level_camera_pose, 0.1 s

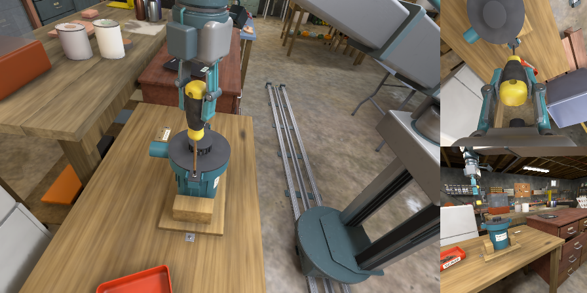R -17 199 305, 0 100 0, 84 0 -54, 34. Base. Camera 607, 8 69 72, 99 -11 0
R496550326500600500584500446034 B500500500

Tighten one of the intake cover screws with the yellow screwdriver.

R496550326500600500600500506000
